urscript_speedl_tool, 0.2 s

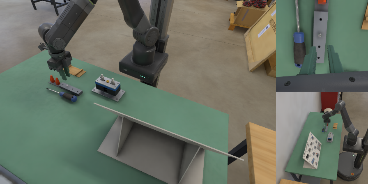R -341 517 595, 1 100 0, 28 0 96, 20. Base. Camera 612, 5 71 70, 100 -7 0

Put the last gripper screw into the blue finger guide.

speedl(in_tool([0.037, -0.013, 0.107, -0.01, 0.04, -0.36]), a=5)
rq_move(209)
set_base([0.000, 0.000, 0.00])
